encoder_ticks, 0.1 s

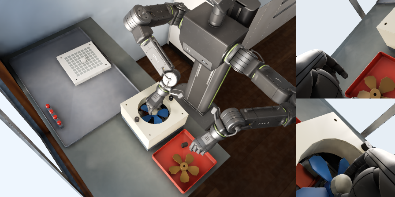R joints 116 4 -117 106 71 -69 110, 480 61 117, -1 0 -100, 100 -6 -1, 16, tips 10 19 104, 13 60 105, 6 36 57, -8 34 51, -18 33 46. L joints 132 76 -122 113 88 -59 23, 503 329 207, 0 0 -100, -97 25 0, 24, tips 12 -14 104, 12 -65 105, 6 -37 62, -8 -34 55, -18 -33 50. Torso joints 625. Base. Camera 920 417 1138, -39 -36 -85, -73 68 5
3365,2099,717,3253,2859,1266,3304,16,10,19,104,13,60,105,6,36,57,-8,34,51,-18,33,46,3546,2917,655,3331,3048,1374,2305,24,12,-14,104,12,-65,105,6,-37,62,-8,-34,55,-18,-33,50,625,0,0,2048

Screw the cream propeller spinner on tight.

3371,2075,714,3239,2881,1233,3358,1,15,33,101,15,47,102,6,36,55,-8,34,50,-17,33,45,3545,2917,655,3332,3047,1374,2307,25,13,-14,104,12,-65,105,6,-37,62,-8,-34,55,-17,-33,50,626,0,0,2048
